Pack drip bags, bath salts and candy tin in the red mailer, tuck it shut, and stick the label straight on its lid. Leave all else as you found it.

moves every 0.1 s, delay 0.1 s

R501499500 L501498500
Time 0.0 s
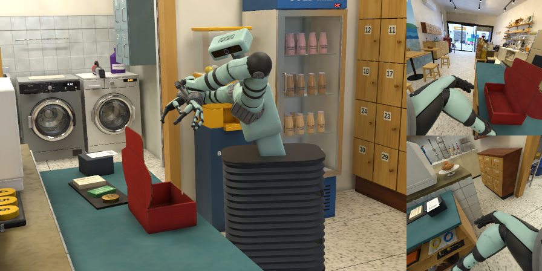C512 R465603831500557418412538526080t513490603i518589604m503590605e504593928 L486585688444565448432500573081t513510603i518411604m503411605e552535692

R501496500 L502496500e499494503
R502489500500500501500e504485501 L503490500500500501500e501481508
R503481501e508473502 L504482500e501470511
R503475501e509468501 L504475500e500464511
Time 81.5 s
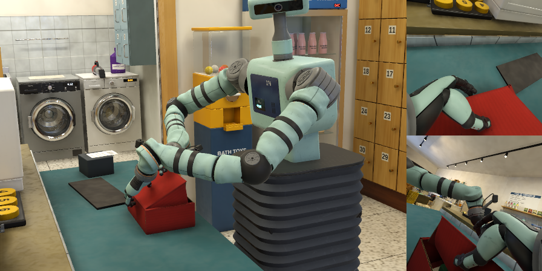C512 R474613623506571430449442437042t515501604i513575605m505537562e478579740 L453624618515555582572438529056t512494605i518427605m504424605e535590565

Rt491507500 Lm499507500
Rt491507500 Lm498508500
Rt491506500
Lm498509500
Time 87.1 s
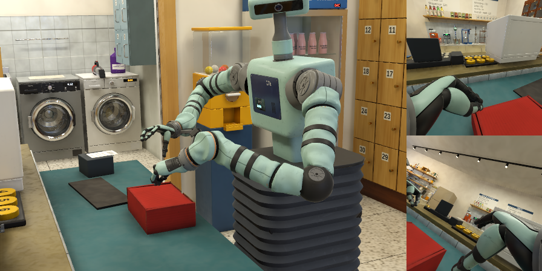C512 R459601674470565430438431463080t512490603i517589604m503590605e508566779 L469606594469571563590500544000t512466604i518458606m504459605e570597548

Re519526500
Re518525498
R501499501t500506501i500498501m500498500e517522498
R498499508500502501500t500512501i500492501m500492500
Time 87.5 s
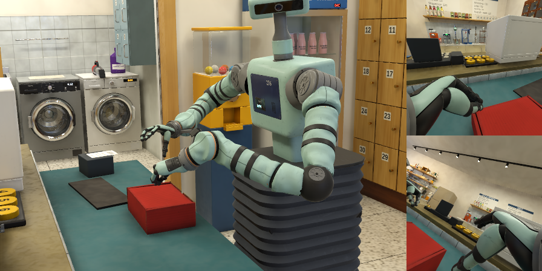C512 R459601674470565430438431463080t512491604i517588604m503589605e516576779 L469606594469571563590500544000t512466604i518458606m504459605e570597548

R495499517500503502500t500515501i500488501m500488500
R491499528501503503500t500512500i500488500m500488500
R488499537502503504500t500511500i500490500m500488500
R486500543502504504500t500513500i500489500m500488500
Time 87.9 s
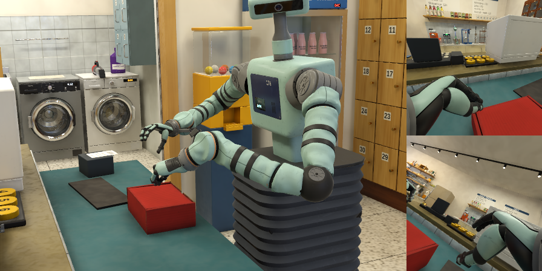C512 R455601685465565432439429464055t512507605i517574606m503575605e526578782 L469606594469571563590500544000t512466604i518458606m504459605e570597548

R485500546502505504500t500515500i500489500m500488500
R485500546502506505500i500489500m500488500
R485501546502506505500t500503500i500495500m500489500
R485501546502505505500t500503500i500494500m500494500
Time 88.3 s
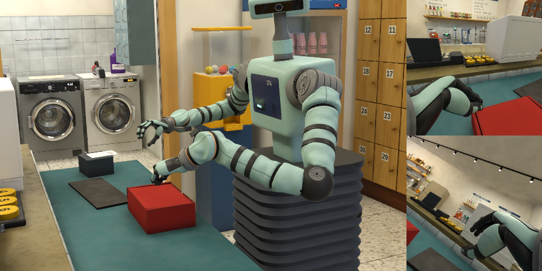C512 R447602706456564437441426466028t512520605i517561606m503560606e540585781 L469606594469571563590500544000t512466604i518458606m504459605e570597548

R484500546502505505500t500501499i500497499m500500499e513516490
R484499546503505504500t501506499i500494499m500499499e507514491
R485500545503505504500t501500500i500499500m500499500e503511493
R485500545502505505500t500503500i500497500m500497500
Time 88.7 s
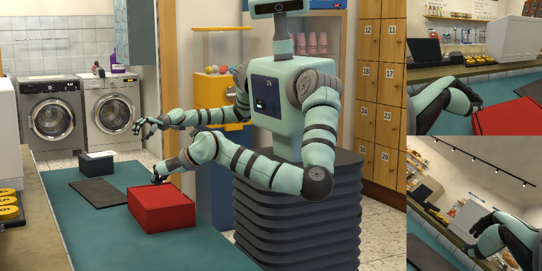C512 R439602727447563443444424467021t513524604i517556605m503558605e545591777 L469606594469571563590500544000t512466604i518458606m504459605e570597548

R484499545502505505500t500503500
R484499546503505504500t500499500i501500500m500499500
R485500546503505504500m500501500
R485499545502505505500
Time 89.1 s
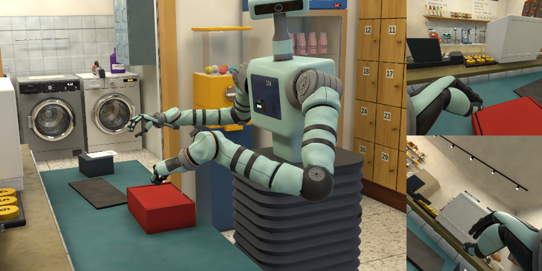C512 R432603747440561449447421469020t513523604i518556605m503556605e541593776 L469606594469571563590500544000t512466604i518458606m504459605e570597548

R484499545502506505500i500501500
R485499543503506504500
R486499540503505503500
R489499532502504503500
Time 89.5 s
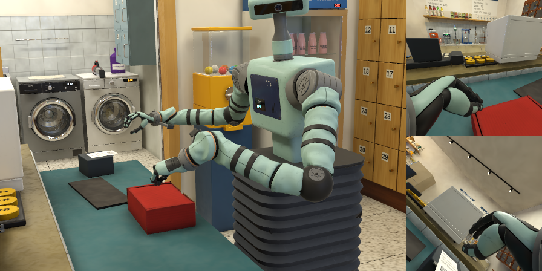C512 R424603767432558455450419470022t513522604i518557605m503557605e533592776 L469606594469571563590500544000t512466604i518458606m504459605e570597548

R493499522
R497498511501502501500
hold
R501498499
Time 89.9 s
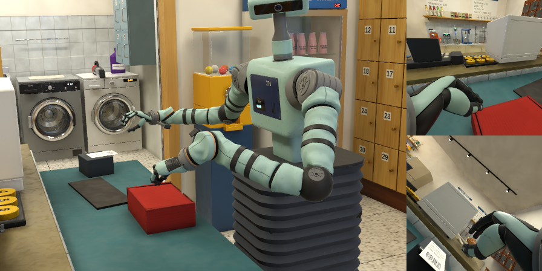C512 R422603773430557457451418470022t513522604i518557605m503557605e530591775 L469606594469571563590500544000t512466604i518458606m504459605e570597548

hold
hold
hold
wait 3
R499505496
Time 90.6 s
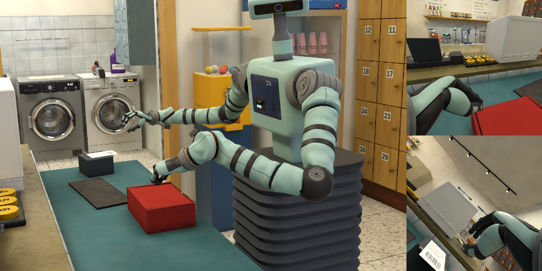C512 R422603773430557458451418470022t513522604i518557605m503557605e530591775 L469606594469571563590500544000t512466604i518458606m504459605e570597548

R497515494
R494525493
R491532491
R490534490
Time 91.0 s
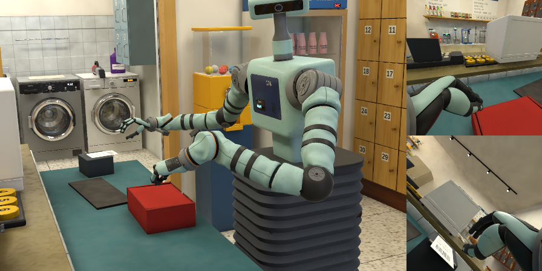C512 R419614770430557457451418471022t513522604i518557605m503557605e525595771 L469606594469571563590500544000t512466604i518458606m504459605e570597548

R490531490
R489522490
R488513491
R488506492
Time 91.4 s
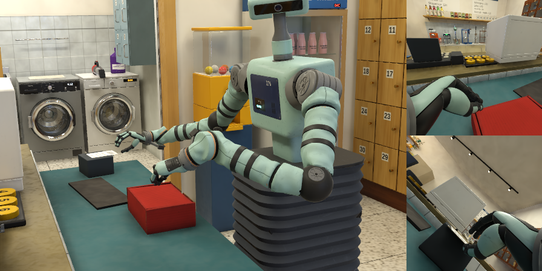C512 R413625766430557457451418471022t513522604i518557605m503557605e516598765 L469606594469571563590500544000t512466604i518458606m504459605e570597548

R488502492501501500500
R488500492
R489500493
R494498495
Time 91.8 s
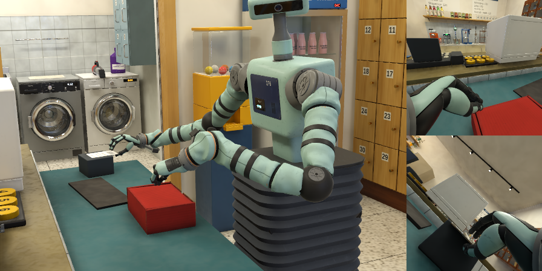C512 R408627762430557458451418470022t513522604i518557605m503557605e511598762 L469606594469571563590500544000t512466604i518458606m504459605e570597548

hold
R501498500
Rt500502500i500498500m500498500
Rt500504500i500496500m500496500
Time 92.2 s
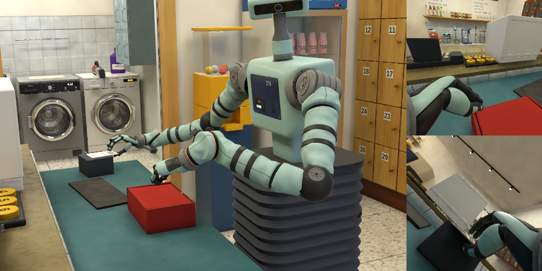C512 R407627762429557458451418470021t513523604i518557605m503557605e510597761 L469606594469571563590500544000t512466604i518458606m504459605e570597548

Rt500504500i500496500m500496500
Rt500504500i500495500m500495500
Rt500503500i500495500m500495500
Rt500503500i500495500m500495500
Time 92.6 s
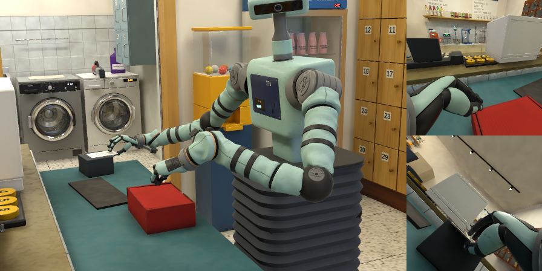C512 R407627762430557458451418470011t513527604i518551605m503551605e510597761 L469606594469571563590500544000t512466604i518458606m504459605e570597548

Rt500503500i500495500m500495500
Rt499504500i500495500m500495500
Ri500495500m500495500
Rt500504500m500497500
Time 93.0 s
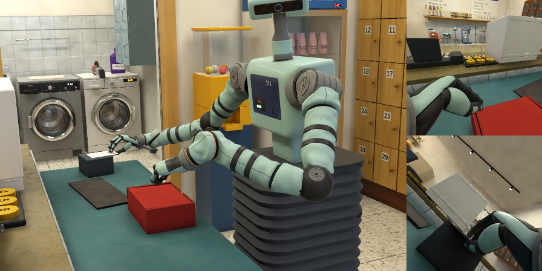C512 R407627762429557458451418470004t513530605i518546606m503546606e510597761 L469606594469571563590500544000t512466604i518458606m504459605e570597548

Rt500501499i500498499m500499499
Rt501505498i499496498m500498498
Rt501509497i499493497m501496498
Rt501511496i499492497m501495498
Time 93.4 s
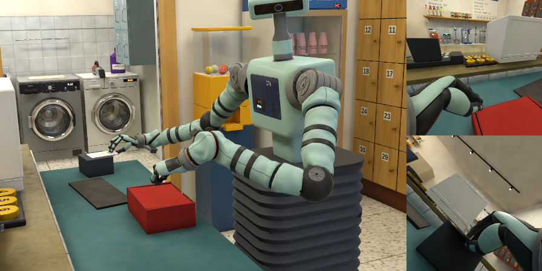C512 R407627762429557458451418470002t513531604i518545605m503546605e510597761 L469606594469571563590500544000t512466604i518458606m504459605e570597548

Rt501510497
Rt501508498
Ri499492497
hold
hold
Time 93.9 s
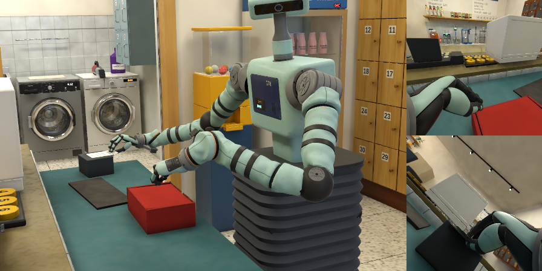C512 R407626762429557458451418471000t513533604i518545605m504546606e510597761 L469606594469571563590500544000t512466604i518458606m504459605e570597548

hold
R507495502e507503501
R513489506
R519484510
R522478511t501507497i500492497m500495498
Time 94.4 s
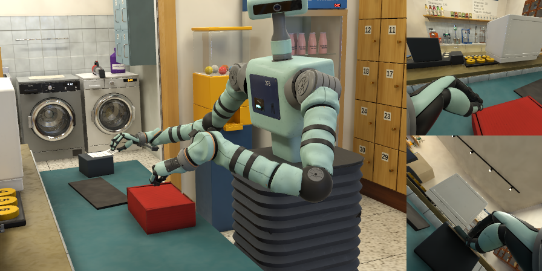C512 R411623764430558459451418470000t513534604i517543605m504544605e516598764 L469607594469571563590500544000t512466604i518458606m504459605e570597548

R521475510
R519473509
R517469508
R516466505t501509497i499495498m500498499
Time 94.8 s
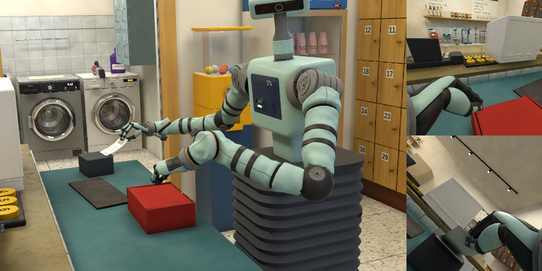C512 R419612769430558459450418470000t513533604i518542605m504543604e527595771 L469606594469571563590500544000t512466604i518458606m504459605e570597548

R517465493
R518468478499501500500
R518480462e527505499
R517492451500501501500
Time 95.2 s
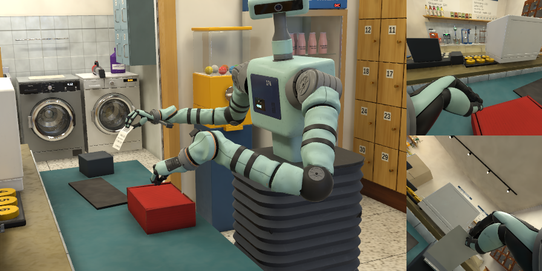C512 R427600761429558459449419471000t513533604i518542605m504543605e539593775 L469606594469571563590500544000t512466604i518458606m504459605e570597548

R515497447500501501500
R515498447499501501500
R516498447499501501500
R516498448500501500500
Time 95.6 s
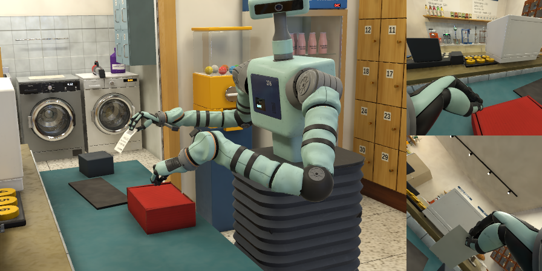C512 R433599738428557461449418473000t513533604i518542605m504543605e547595774 L469606594469571563590500544000t512466604i518458606m504459605e570597548

R516498448500501500500
R515498448
R515498447500501500500
R516498447500501500500
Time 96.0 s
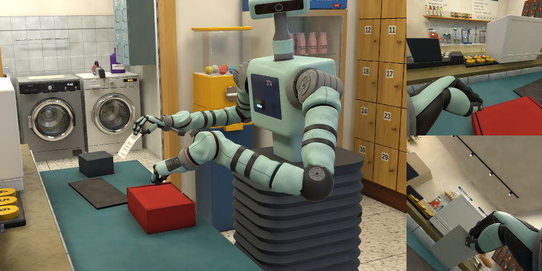C512 R440599714427557463449418474000t513534604i518542605m504543605e544589779 L469606594469571563590500544000t512466604i518458606m504459605e570597548

R516498449500501500500e474498500
R516497449500501500500e472507493
R516497448500501500500e474518484
R516498448500501500500e476527475
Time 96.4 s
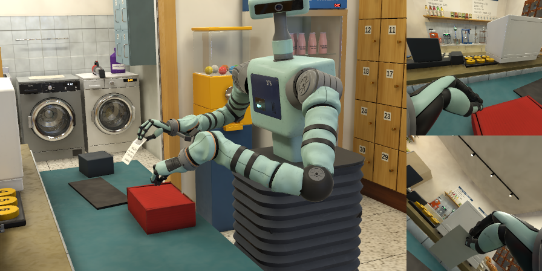C512 R447599692426557465448418476000t513534604i518542605m504543605e533593775 L469606594469571563590500544000t512466604i518458606m504459605e570597548

R516498449500501500500e479531467
R515498449500501500500e483533461
R515498448500501500500e486533454
R516499448e490531451
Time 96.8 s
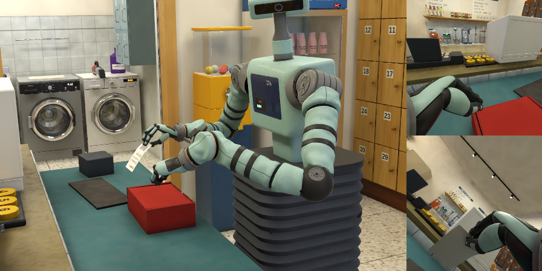C512 R454599669425557467448418477000t513534604i518542605m504543605e526607757 L469606594469571563590500544000t512466604i518458606m504459605e570597548

R516500449500501500500e493528449
R516501449e496523447
R517503449e500518448
R517504450500501500500e502513449
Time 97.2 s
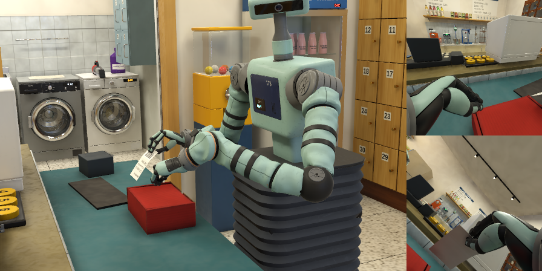C512 R462600646424557468448418478000t513534604i518542605m504543605e525618734 L469606593469571563590500544000t512466604i518458606m504459605e570597548

R517504451e503509451
R516504455e504505455
R513503465500500499500e503503466
R509501477
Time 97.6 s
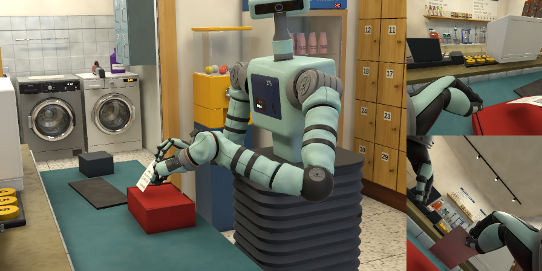C512 R469602626424557470447418479000t513534604i518542605m504543605e527621714 L469606593469571563590500544000t512466604i518458606m504459605e570597548

R504500489
hold
hold
hold
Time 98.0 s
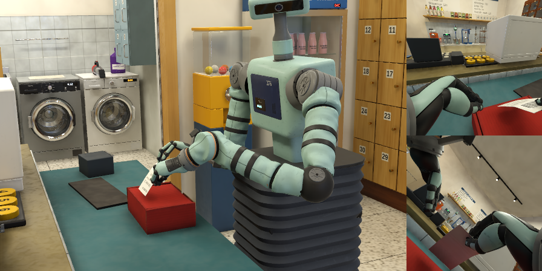C512 R470603623424558470447418478000t513534604i518542605m504543605e528621712 L469606593469571563590500544000t512466604i518458606m504459605e570597548

hold
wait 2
R500499503
hold
hold
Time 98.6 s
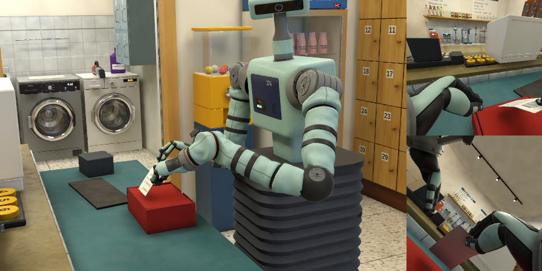C512 R469603624424558469447418478000t513534604i518542605m504543605e528621712 L469606593469571563590500544000t512466604i518458606m504459605e570597548

hold
R500505502499501500500 L498500505
R499511502499502500500 L495501509
R499510502499501500500 L492502513500499500500
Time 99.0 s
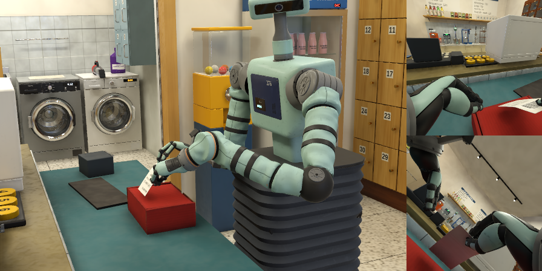C512 R469605624424557470446418479000t513534604i518542605m504543605e529621713 L469607595469571564590500544000t512466604i518458606m504459605e569598549

R501508502 L490504517
R505508503 L487505522
R508509504 L485506525
R509510504 L485507525
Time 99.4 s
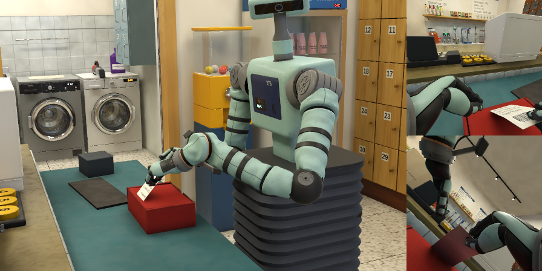C512 R470609625424557470446418480000t513534604i518542605m504543605e530622714 L463609602468571563589500545000t512466604i518458606m504459605e562601556

R509510504 L485508525
R508510504 L487511525
R508511504 L490514523
R507511503e502500505 L493514519
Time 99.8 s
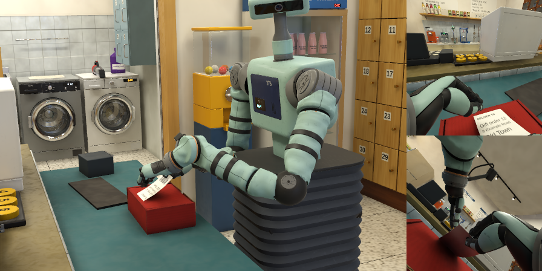C512 R474614626424557470446418480000t513534604i518542605m504543605e533622717 L456614613468571563589500545000t512466604i518458606m504459605e555605564

R506512502e501500504 L496513515
R505511502e502500503 L499510510
R504510502e502500503 L500508506
R503506501 L500508503
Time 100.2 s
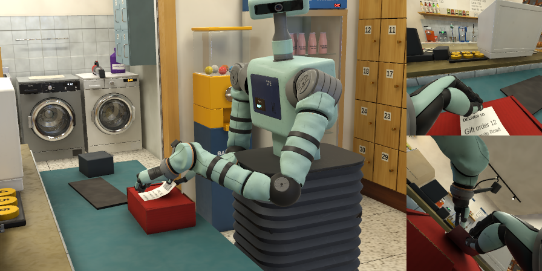C512 R476620627424557470446418480000t513534604i518542605m504543605e534622719 L454620618468571563589500545000t512466604i518458606m504459605e554607569

L501509501
L501509501
R501498501 L501509500
L502508500
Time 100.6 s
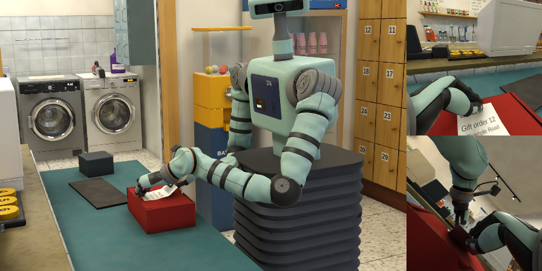C512 R476621627424557470446418480000t513534604i518542605m504543605e534622719 L454623619468570564589501545000t512466604i518458606m504460604e555608570

L503508501
L506508502
L511508504
L514508505
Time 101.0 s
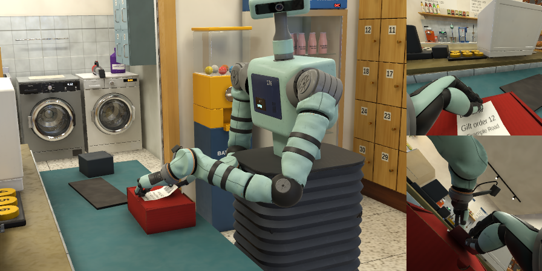C512 R476621627424557470446418480000t513534604i518542605m504543605e534622719 L455623619467570563589501545000t512465604i518458606m504458604e557609570

L516508506
L515508506
Rt501507498i499496499m500499500 L514509506
Rt500502500i500499500 L512511506
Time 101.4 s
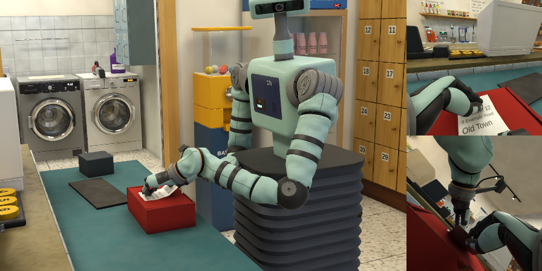C512 R476621627424557470446418480000t513534604i518542605m504543605e534622719 L461624621467570563589501545000t513466604i518458606m504460603e561611571

Rt500499500i500501500m500501500 L510513505
Rt500499500 L508513504
Rt500498500i500502500m500502500
Rt500498500i500503500m500503500
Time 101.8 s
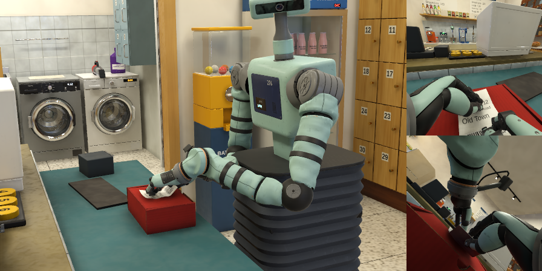C512 R476621627424557470446418480000t513532604i518543605m504544605e534622719 L463624622466570563589502545000t512465604i518458606m505455605e563612571

Rt500494500i500508500m500507500
Rt500493500m500507500
Rt500493500i500506500
R499498500t500494499
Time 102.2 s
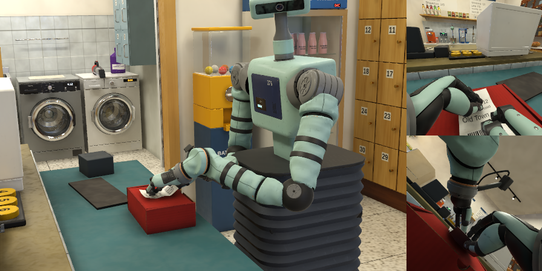C512 R476621627424557470446418480012t513526604i518550605m504551605e534622719 L463624622466570563589502545000t512465604i518458606m505455605e563612571

Rt500496499
Rt500498500
hold
Rt500501500
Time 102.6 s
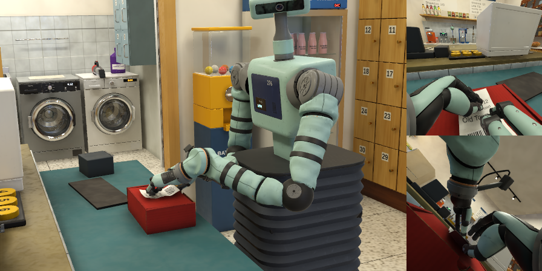C512 R476621627424557470446418480019t513521604i518552605m504552605e534622719 L463624622466570563589502545000t512465604i518458606m505455605e563612571

R500499500t500502500
hold
R500498500t500502501
Rt501502501
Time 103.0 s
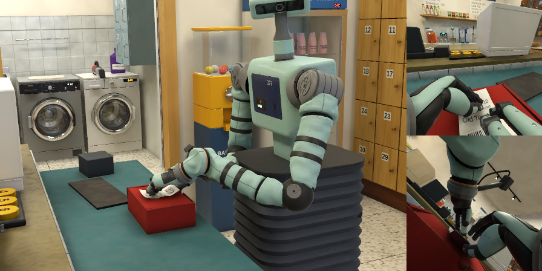C512 R476621627424557470446418480017t512522604i518552605m504552605e534622718 L463624622466570563589502545000t512465604i518458606m505455605e563612571

R499498500
Rt501502500
R498498500t501501500
R501498501
